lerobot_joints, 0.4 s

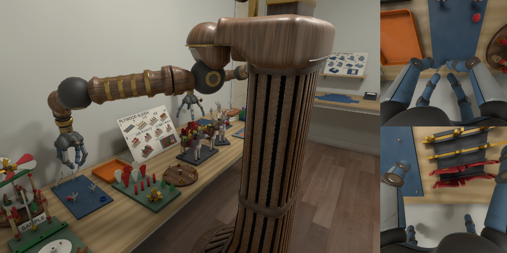R joints 58 78 -98 75 80 -80 -27, 745 -503 124, 0 0 -100, 71 71 0, 195, tips 0 -110 179, 146 0 157, 0 110 179, -146 0 158. L joints 53 87 -112 73 95 -69 -30, 755 480 118, -2 -1 -100, -65 76 0, 34, tips 0 27 178, 27 0 179, 0 -26 178, -26 0 179. Torso joints 392. Base. Camera -370 929 711, 58 -74 -35, -79 -61 -2
{"right_j1.pos": 58.5, "right_j2.pos": 77.9, "right_j3.pos": -97.6, "right_j4.pos": 75.1, "right_j5.pos": 79.9, "right_j6.pos": -79.7, "right_j7.pos": -26.6, "right_grip.pos": 100, "right_thumb_x.pos": 0.0, "right_thumb_y.pos": -110.0, "right_thumb_z.pos": 178.7, "right_index_x.pos": 145.8, "right_index_y.pos": -0.1, "right_index_z.pos": 157.3, "right_middle_x.pos": -0.2, "right_middle_y.pos": 109.7, "right_middle_z.pos": 179.4, "right_ring_x.pos": -145.5, "right_ring_y.pos": 0.4, "right_ring_z.pos": 157.7, "left_j1.pos": 53.2, "left_j2.pos": 87.4, "left_j3.pos": -111.8, "left_j4.pos": 73.4, "left_j5.pos": 94.7, "left_j6.pos": -68.8, "left_j7.pos": -30.2, "left_grip.pos": 17, "left_thumb_x.pos": 0.0, "left_thumb_y.pos": 26.9, "left_thumb_z.pos": 178.3, "left_index_x.pos": 26.8, "left_index_y.pos": 0.2, "left_index_z.pos": 178.7, "left_middle_x.pos": -0.1, "left_middle_y.pos": -26.4, "left_middle_z.pos": 178.4, "left_ring_x.pos": -26.2, "left_ring_y.pos": 0.3, "left_ring_z.pos": 178.6, "t1.pos": 392.0, "forward.pos": 0.0, "left.pos": 0.0, "turn_left.pos": 0.0}

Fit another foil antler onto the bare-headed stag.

{"right_j1.pos": 58.7, "right_j2.pos": 78.3, "right_j3.pos": -97.3, "right_j4.pos": 75.5, "right_j5.pos": 80.2, "right_j6.pos": -80.1, "right_j7.pos": -26.5, "right_grip.pos": 100, "right_thumb_x.pos": 0.0, "right_thumb_y.pos": -110.2, "right_thumb_z.pos": 178.8, "right_index_x.pos": 145.6, "right_index_y.pos": -0.1, "right_index_z.pos": 157.6, "right_middle_x.pos": -0.3, "right_middle_y.pos": 110.1, "right_middle_z.pos": 179.2, "right_ring_x.pos": -145.4, "right_ring_y.pos": 0.4, "right_ring_z.pos": 157.8, "left_j1.pos": 51.1, "left_j2.pos": 86.2, "left_j3.pos": -112.5, "left_j4.pos": 67.6, "left_j5.pos": 95.4, "left_j6.pos": -67.9, "left_j7.pos": -33.6, "left_grip.pos": 17, "left_thumb_x.pos": 0.0, "left_thumb_y.pos": 27.0, "left_thumb_z.pos": 178.3, "left_index_x.pos": 27.1, "left_index_y.pos": 0.2, "left_index_z.pos": 178.4, "left_middle_x.pos": -0.1, "left_middle_y.pos": -26.8, "left_middle_z.pos": 178.5, "left_ring_x.pos": -26.5, "left_ring_y.pos": 0.3, "left_ring_z.pos": 178.7, "t1.pos": 386.0, "forward.pos": -0.1, "left.pos": -0.1, "turn_left.pos": 0.0}
